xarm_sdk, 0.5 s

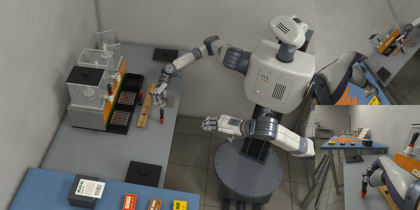R 311 -498 128, 47 45 -76, 88 -29 37, 0, tips 15 40 124, 23 48 125, 6 50 125, -10 41 60, -21 40 55. L 573 -88 458, 0 -36 -93, 0 93 -36, 96, tips 15 12 123, 21 -106 124, 4 -106 125, -13 -107 122, -28 -104 102. Base. Camera 1433 153 1527, -59 -35 -73, -52 85 1
right.set_servo_cartesian([310.7, -498.2, 127.5, 154.2, -32.3, 86.3])
right.set_gripper_position(0)
right.move_thumb(14.5, 39.8, 124.4)
right.move_index(23.1, 47.5, 124.7)
right.move_middle(6.4, 49.6, 124.9)
right.move_ring(-9.6, 41.0, 60.1)
right.move_little(-21.1, 40.3, 54.7)
left.set_servo_cartesian([572.9, -88.0, 458.2, -158.9, 0.0, -179.8])
left.set_gripper_position(850)
left.move_thumb(15.0, 12.0, 123.1)
left.move_index(21.1, -105.6, 124.2)
left.move_middle(4.0, -106.2, 125.3)
left.move_ring(-12.6, -106.9, 121.5)
left.move_little(-28.1, -104.4, 102.2)
base.move(0.0, 0.0, 0.0)

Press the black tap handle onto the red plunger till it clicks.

right.set_servo_cartesian([312.3, -496.9, 127.5, 163.5, -17.6, 95.4])
right.move_thumb(15.4, 44.1, 123.1)
right.move_index(23.8, 48.7, 124.7)
right.move_middle(6.3, 48.1, 123.8)
right.move_ring(-9.6, 41.0, 61.1)
right.move_little(-21.1, 40.3, 55.8)
left.set_servo_cartesian([573.0, -87.9, 458.0, -158.9, 0.0, -179.8])
base.move(0.1, 0.0, 0.0)
